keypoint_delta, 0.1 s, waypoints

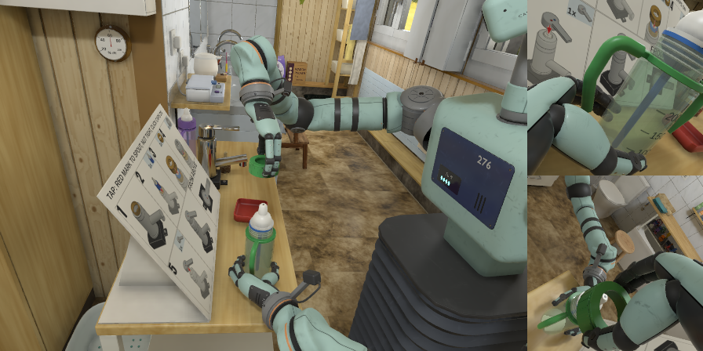R 25 285 565, -2 100 -4, 29 -3 -96, 49, tips 14 8 105, 17 70 105, 3 70 105. L 25 482 501, 12 24 96, 99 0 -13, 51, tips 13 -9 104, 18 -73 105, 4 -73 105. Base. Camera 521, 4 48 88, 100 -7 0

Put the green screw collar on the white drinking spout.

R498523453504498485500500515t500528495i500484498m501490498 L500499500487502502514503498t500473494i499518498m500511499 B500501501
